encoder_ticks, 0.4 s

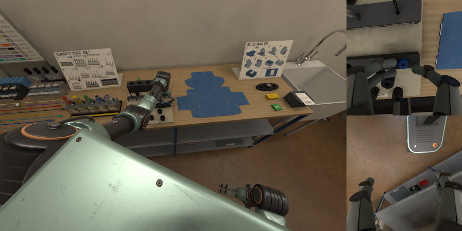R joints -36 10 135 8 -98 -83, 226 -258 47, 1 0 -100, 1 100 0, 126, tips 0 -75 146, 12 74 147, -12 74 147. L joints 39 8 51 7 -90 107, 610 316 49, 0 0 -100, 38 -93 0, 28, tips 0 23 130, 12 -22 131, -12 -22 131. Torso joints 869. Base. Head 24 57. Camera 117 29 737, 50 23 -84, 41 -91 0
1636,2163,3583,2141,937,1109,126,0,-75,146,12,74,147,-12,74,147,2496,2143,2625,2123,1020,3265,28,0,23,130,12,-22,131,-12,-22,131,869,0,0,2048,2325,2693

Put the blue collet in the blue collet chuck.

1636,2163,3583,2141,937,1109,126,0,-75,146,12,74,147,-12,74,147,2501,2139,2583,2117,1058,3268,28,0,23,130,12,-22,130,-12,-22,131,869,0,0,2048,2324,2693
